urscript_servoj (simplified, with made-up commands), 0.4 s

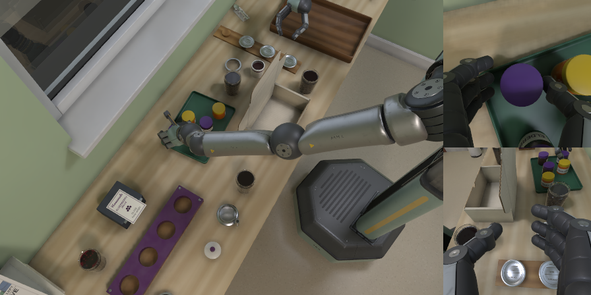R joints 76 20 -114 44 -31 67 124, 618 -51 215, -25 83 -50, 96 29 -1, 37, tips 0 -29 145, 23 26 146, 0 26 146, -23 26 146. L joints 40 29 -6 23 -37 -20 102, 711 488 44, 58 -9 -81, -15 -99 0, 60, tips 0 40 145, 23 -38 146, 0 -38 146, -23 -38 146. Torso joints 871. Base. Camera 144 828 1288, 28 -30 -91, -74 -68 0
right: servoj([1.3239, 0.3483, -1.9825, 0.7695, -0.5369, 1.1671, 2.1697])
right: rq_move(180)
right: set_thumb([0.000, -0.029, 0.145])
right: set_index([0.023, 0.026, 0.146])
right: set_middle([0.000, 0.026, 0.146])
right: set_ring([-0.023, 0.026, 0.146])
left: servoj([0.7040, 0.5036, -0.1070, 0.3967, -0.6396, -0.3415, 1.7815])
left: rq_move(133)
left: set_thumb([0.000, 0.040, 0.145])
left: set_index([0.023, -0.038, 0.146])
left: set_middle([0.000, -0.038, 0.146])
left: set_ring([-0.023, -0.038, 0.146])
set_torso([0.871])
set_base([0.000, 0.000, 0.0000])

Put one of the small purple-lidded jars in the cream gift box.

right: servoj([1.3238, 0.3478, -1.9829, 0.7685, -0.5368, 1.1680, 2.1700])
right: rq_move(179)
right: set_thumb([0.000, -0.028, 0.144])
right: set_index([0.023, 0.027, 0.146])
right: set_middle([0.000, 0.027, 0.146])
right: set_ring([-0.023, 0.027, 0.146])
left: servoj([0.7079, 0.5011, -0.1085, 0.3892, -0.6360, -0.3408, 1.7787])
left: rq_move(138)
left: set_thumb([0.000, 0.038, 0.145])
left: set_index([0.023, -0.036, 0.146])
left: set_middle([0.000, -0.036, 0.146])
left: set_ring([-0.023, -0.036, 0.146])
set_base([0.000, 0.000, -0.0002])
